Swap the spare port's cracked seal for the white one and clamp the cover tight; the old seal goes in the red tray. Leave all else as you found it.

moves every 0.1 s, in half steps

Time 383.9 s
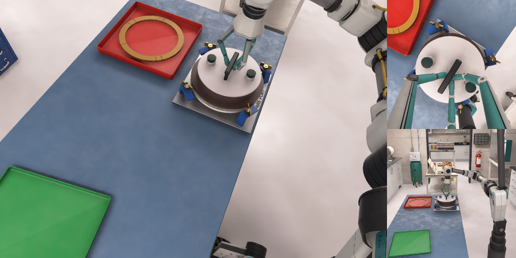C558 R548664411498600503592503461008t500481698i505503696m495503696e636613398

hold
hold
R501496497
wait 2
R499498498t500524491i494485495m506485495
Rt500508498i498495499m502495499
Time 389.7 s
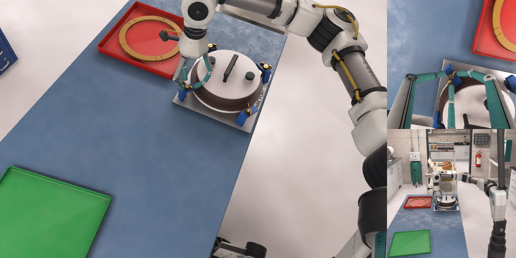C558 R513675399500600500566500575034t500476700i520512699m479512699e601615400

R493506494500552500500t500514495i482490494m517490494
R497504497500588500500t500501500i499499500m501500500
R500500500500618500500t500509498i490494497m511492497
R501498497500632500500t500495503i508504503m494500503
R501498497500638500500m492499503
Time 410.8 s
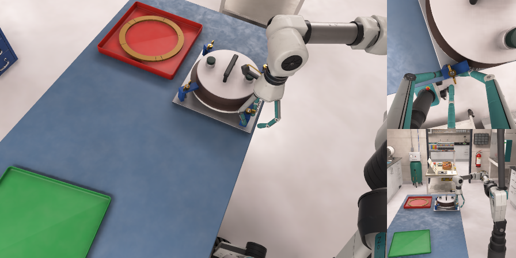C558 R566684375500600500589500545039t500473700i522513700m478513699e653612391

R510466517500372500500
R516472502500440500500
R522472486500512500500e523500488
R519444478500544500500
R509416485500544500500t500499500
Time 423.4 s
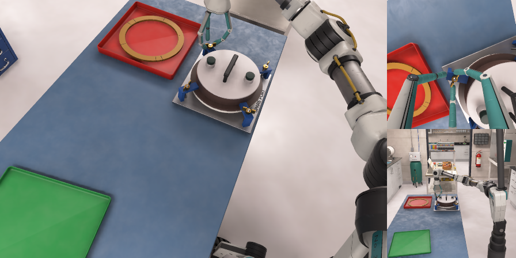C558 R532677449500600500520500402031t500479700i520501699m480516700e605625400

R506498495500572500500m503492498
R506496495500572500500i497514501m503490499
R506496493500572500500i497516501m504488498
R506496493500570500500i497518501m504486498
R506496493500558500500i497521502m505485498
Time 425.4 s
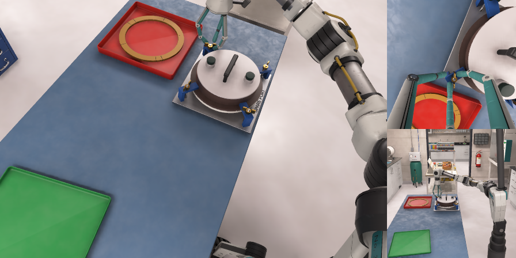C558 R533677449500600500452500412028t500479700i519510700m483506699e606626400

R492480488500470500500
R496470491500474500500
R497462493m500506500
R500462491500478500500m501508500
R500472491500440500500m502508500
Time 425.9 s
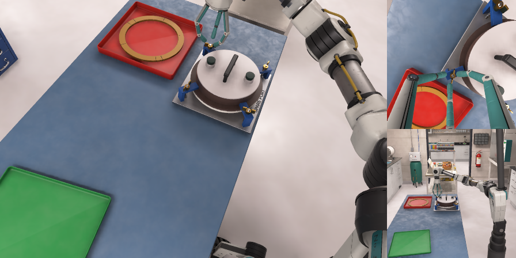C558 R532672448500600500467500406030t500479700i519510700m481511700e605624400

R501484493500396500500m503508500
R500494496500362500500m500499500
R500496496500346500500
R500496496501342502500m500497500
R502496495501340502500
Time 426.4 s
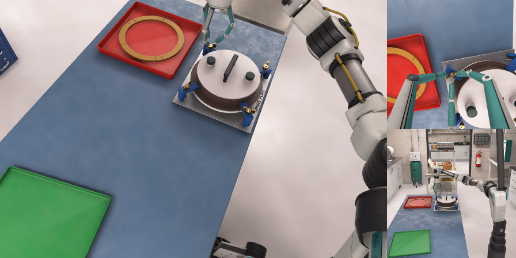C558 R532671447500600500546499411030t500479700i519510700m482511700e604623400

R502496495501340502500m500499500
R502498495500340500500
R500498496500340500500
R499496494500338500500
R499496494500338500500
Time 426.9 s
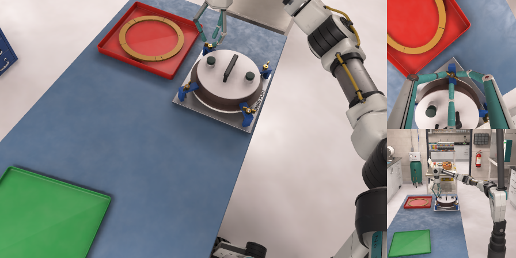C558 R532671447500600500600500509029t500479700i519510700m482510700e605622400

R501496493501340502500
R502496495501340502500
R502496495500340500500
R500496496500340500500
R499500494500354500500
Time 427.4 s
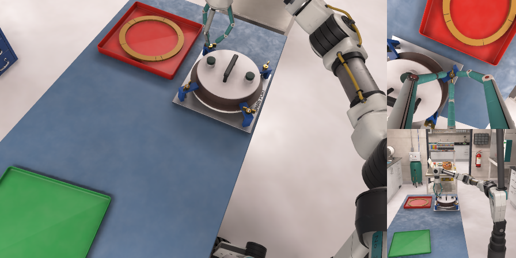C558 R532671446500600500540500592029t500479700i519510700m482510700e606621400

R500510496500396500500
R503520497
R501522497
R501518497
hold
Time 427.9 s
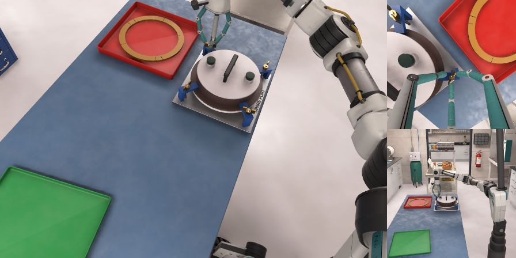C558 R532675446500600500506500600029t500479700i519510700m482511700e607622400

hold
hold
R500498496
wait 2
R501482497
R503468497
R506466504500496500500
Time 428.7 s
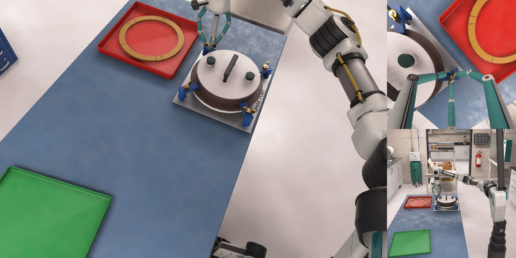C558 R532674446500600500506500600029t500479700i519511700m482511700e606622400

R510476507500494500500
R508498507
R506514504
R504522498
R503518497
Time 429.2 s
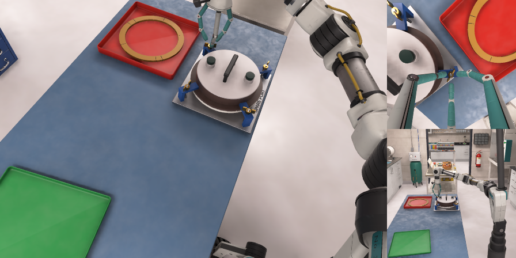C558 R533673448500600500503500600029t500479700i519510700m482510700e606621400

R501510497
R501504497
hold
hold
hold
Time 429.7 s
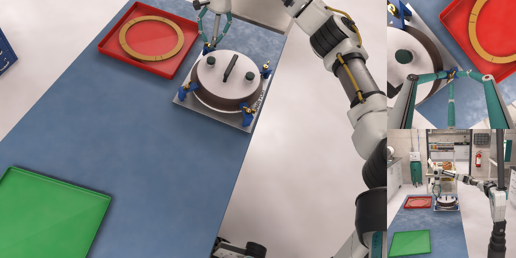C558 R533675448500600500503500600029t500479700i519510700m482510700e607622400

R496502495500534500500
R490508498500568500500
R489508500500598500500
R494504505500606500500
R501500506501600502500
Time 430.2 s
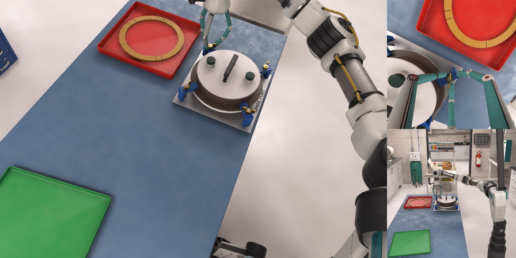C558 R531677448500600499543500590029t500479700i519510700m482511700e605623400

R505498502501588502500
R506498499502578499500
R508496499500572500500
R507496497500570500500m498497500
R505496498500570500500t500502499m496495500
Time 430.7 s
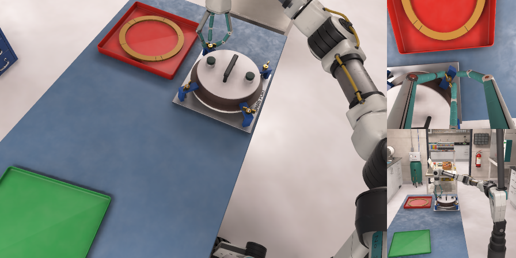C558 R533677449500600499586500551031t500475700i519510700m488516699e606623400

R505496498500570500500t500504499
R504496500502572499500t500506499m492495501
R504496500502572499500t500507499m488491502
R505496502503570501500t500508499m485489502
R503498503503552501500t500509498m483488502
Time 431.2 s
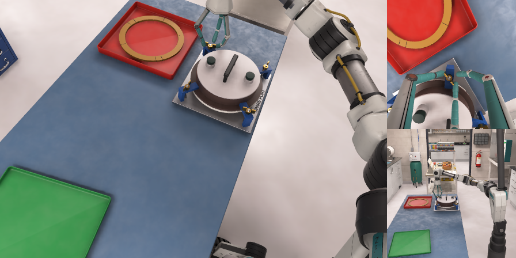C558 R534677448500600499600500508032t500474701i519510700m492518698e607623400

Rt500510498m481487502
Rt500511497m480486502
R502498499500500500500t500512497m478485502
Rt500513497m476484502
R502498499500498500500t500514496m475483501
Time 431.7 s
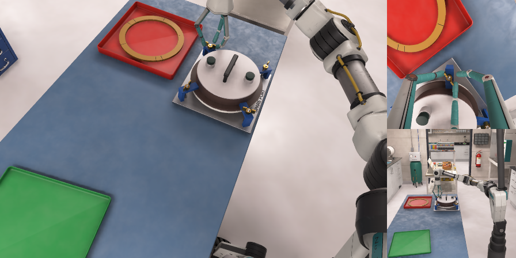C558 R534677448500600499600500503031t500475701i519510700m491517698e607624400

Rm474483501
Rt500515496m472482501
R502498499502500499500t500516496m471481502
R499496503502470499500m470480502
R497494508502430499500t500514496m491494500
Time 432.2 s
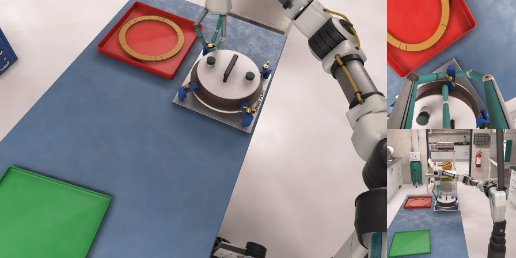C558 R532677448500600499599500511036t500480699i519510700m468496699e607624400

R497484508502412499500m495499500
R498474505503418501500m500504501
R502464504503444501500t500508497m505506501
R505462502t500506498m511508501
R530466498500488500500t500504499m513509500
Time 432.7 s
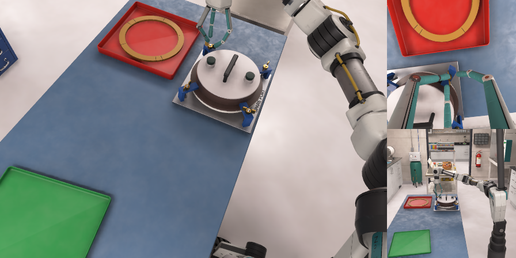C558 R532672449500600500586500551026t500490696i519510700m474504700e605622400

R559474489500500500500t500496502m510508500
R598482478500506500500t500491503
R629486464500510500500t500491503m502502500
R645488452500512500500t500495501
R649490437500514500500t500498500
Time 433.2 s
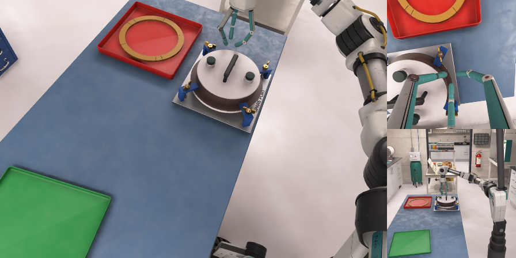C558 R553670445500600501588500547029t500480700i519510700m481510700e624620400

R647492423498514501500
R641496413497514499500
R623502412497512499500
R598510421497510499500e609446445
R564524443
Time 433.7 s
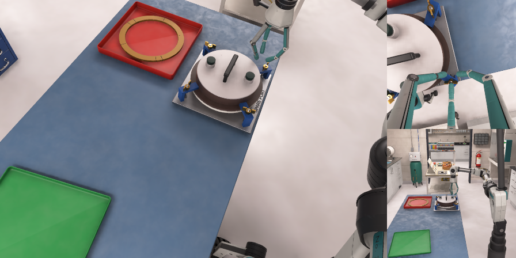C558 R577670430500600501592499539029t500479699i519510700m481510700e655606390

R535534467
R515530485
hold
R501506497
hold
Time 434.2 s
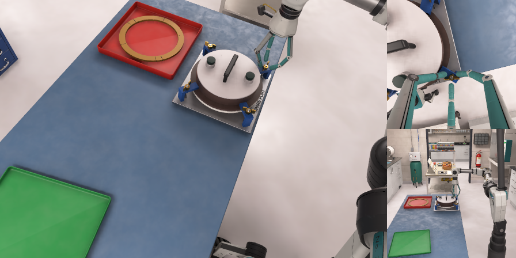C558 R580675427500600500592500539029t500479699i519510700m481510700e660605387

hold
hold
R503502492500542500500
R503506488500584500500
R500506489500620500500
R493504494500634500500
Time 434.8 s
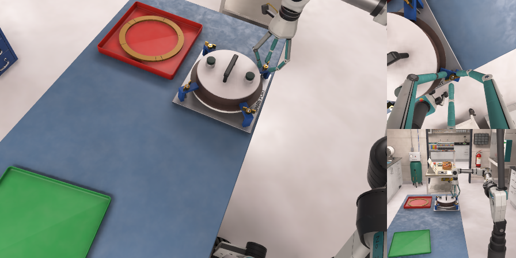C558 R580676426500600500600500507030t500479699i521509700m481510700e660604386

R492502501500638500500i497502500e490508507
R493500508500638500500
R497498508500640500500i495504499
R501498506500636500500i494505499
R505498502500620500500i494506499
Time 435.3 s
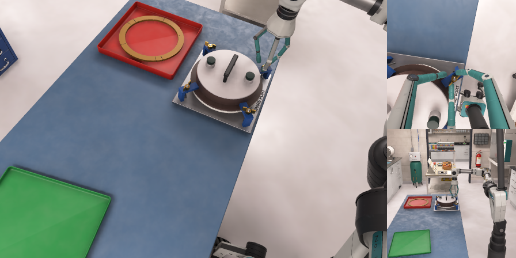C558 R579677428500600500566500424030t500479699i521507699m481511700e659604387

R506498499500600500500i493507499
R505496498500582500500i493508500m501498499
R505496496500574500500i493510500m502497499e504502498
R505496496500572500500m502495499
R504496494500572500500i493512500m503494499
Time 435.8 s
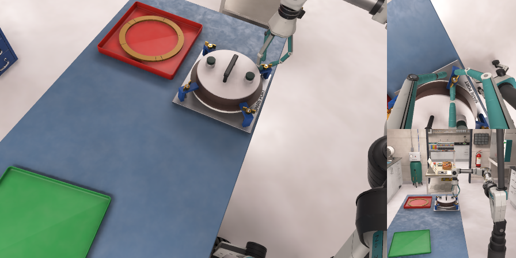C558 R580677429500600500512500401031t500479699i520503699m480516700e659603387

R504496494500572500500m503492498
R504496494500570500500i493515501m504490498
R504496494501570502500i494516501m504488498
R503496492501568502500i494518501m504486498e502502499
R501496493500552500500i495519501m505485498
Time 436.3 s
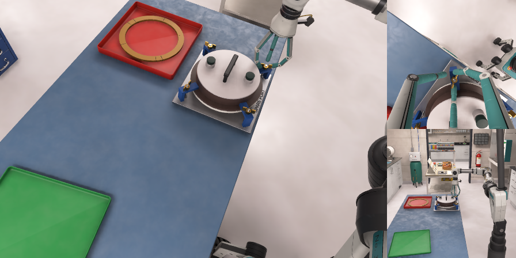C558 R582677429500600500466500406032t500479699i519499699m481520700e661602386

Ri495522501m506483497
R497498497500514500500i494524501m507481497
Ri500501500m504482497
Ri503491500m502482497
Ri504490500m501481496
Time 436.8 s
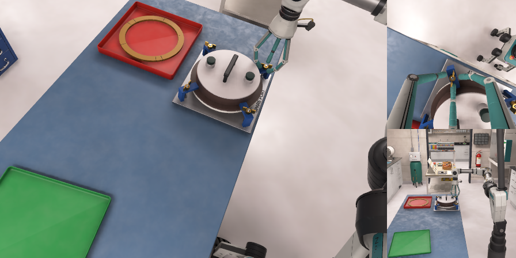C558 R581677428500600499454500411031t500479699i516517700m484515700e660603386

R505496506503498501500i502493500m501481496
R503496507503486501500m501480496
R503492507503474501500m501479496
R503482507500472500500m500479496
R503472507500476500500m501478496
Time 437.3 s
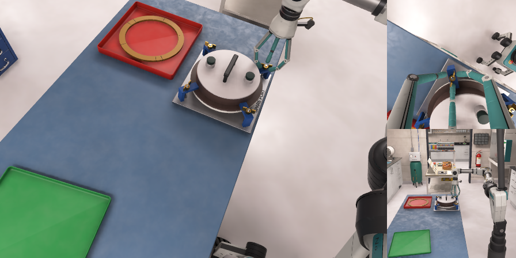C558 R581677428500600499464499407029t500479699i518510700m483513700e660603386

R503462507502484499500m501479496
R502460505503484501500m501478496
R502468505503450501500
R502480505503408501500m501479495
R502490499500370500500m500504501e497510503
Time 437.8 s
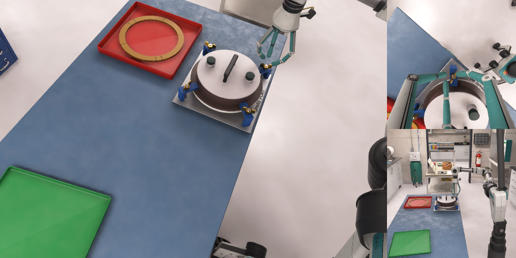C558 R581671429500600500488500401027t500479699i518510700m483492696e660603387

R499494494500352500500m498515503
R499494492500346500500m499516503
R499496492500346500500m499510502
R499496494501346502500
R499498494501344502500
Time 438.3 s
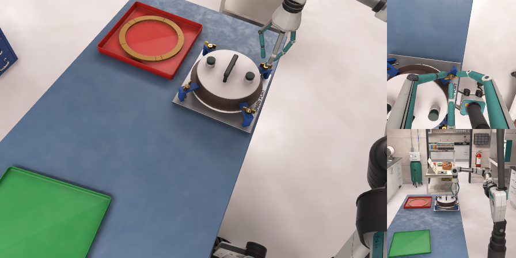C558 R581671428501600500571499429028t500479699i518510700m482510699e660604387

R500496496501344502500e502506499
R502496495500344500500
R500496496500344500500
R500498496500344500500
R500498496500344500500e499508503
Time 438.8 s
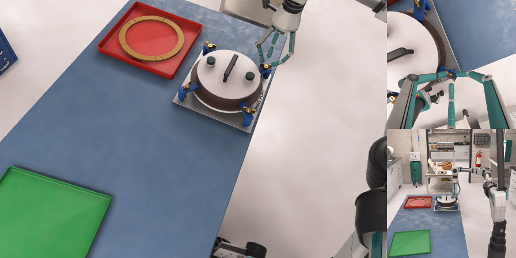C558 R581671428500600500593500536029t500479699i518510700m482510700e660604386

R502498495500344500500
R501496493500344500500
R500498496500352500500
R500508496500390500500
R501520497
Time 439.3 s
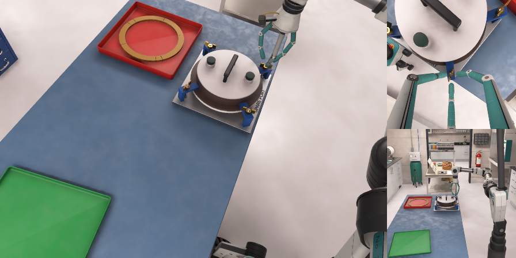C558 R581671428500600500521500598029t500479699i518510700m482510700e660604387

R501524497
R501520497
hold
hold
hold
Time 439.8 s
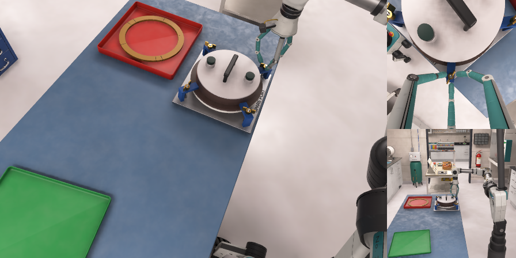C558 R581675428500600500510500600029t500479699i518510700m482510700e660604387

hold
R496504495500526500500
R491508495500554500500e492510506
R491508500500578500500
R494504505500586500500
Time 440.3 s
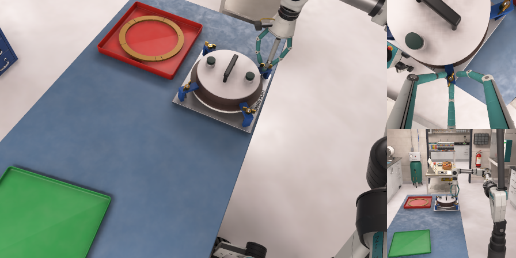C558 R580676427500600500530500595029t500479699i518510700m482510700e660605387

R499500507500584500500
R502498505500578500500
R503498503502572499500m500499499
R504498500502570499500m500498499
R505498498502570499500
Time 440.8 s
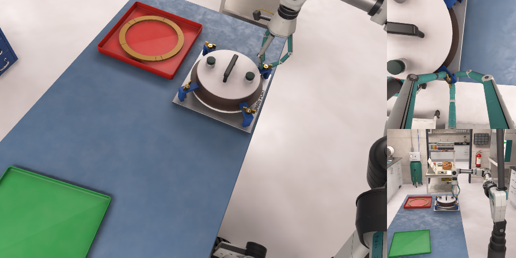C558 R580677429501600500577500563029t500479699i518510700m484513699e659605387

R507496497501570502500m499496500e504502498
R505496498501570502500m497494500
R505496498501570502500m495494501
R504498498500570500500t500504499m492494501
R504496500500568500500t500505499
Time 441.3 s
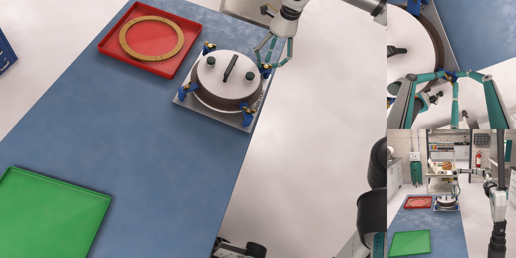C558 R581677428500600499597500523030t500475700i518510700m492518698e660604386

R503496501502552499500t500506499m487492502
Rt500507499m484491502
Rt500508499m482489503
Rt500509498m481488502
Rt500510498m479487503
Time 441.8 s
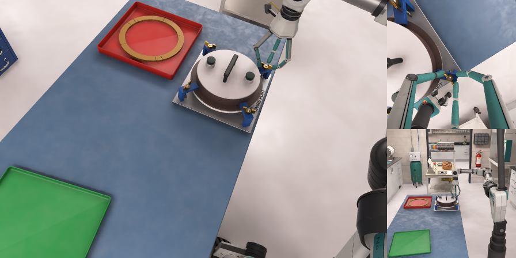C558 R582677428500600500600500507031t500475701i518510700m492518698e661604386

Rm478486502
R500498504501498502500t500511497m476485502
R498496505501462502500t500512497m475484502
R494492505501426502500m474483502
R492482501502414499500t500512497m474483502
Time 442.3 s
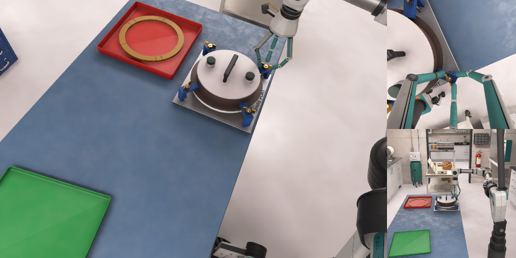C558 R581677429500600500596500529031t500477700i518510700m484515699e661604386

R490472498502424499500t500513497m475481501
R495462494500452500500t500512496m478480499e494510505
R493456490500474500500m482481498
R476446480500484500500
R451444474500480500500t500499501m509503500
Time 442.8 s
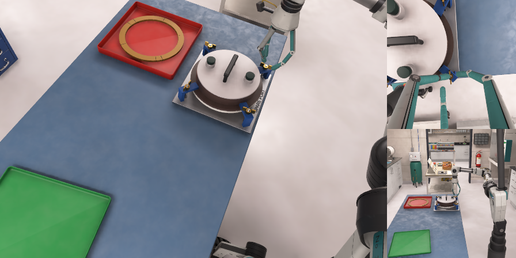C558 R579670428500600500583500555034t500489696i518510700m461495699e659605387

R417436461500472500500t500492503m516510501
R391430448500464500500t500491503m516510501
R371440437500458500500m511509500
R360458431500452500500
R354478428500450500500
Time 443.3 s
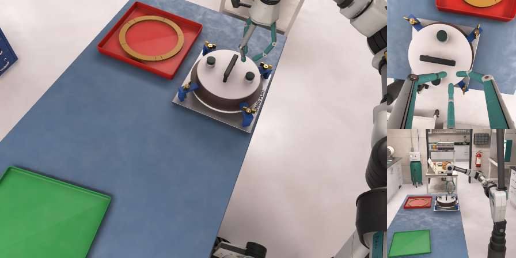C558 R557660418500600500566500575029t500479700i518510700m481510700e641613396

R351490427500450500500
R350498425500450500500e350542523
R351506427500450500500e357524514
R356526429500452500500e371514505
R365546434501454502500e385510499
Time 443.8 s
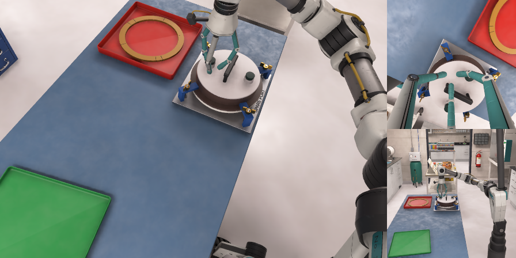C558 R527661404501600499538500592029t500479700i518510700m481510700e612621401

R387562443501462502500e412510495
R412566456501470502500
R447560471501482502500
R475550483501490502500
R492534493
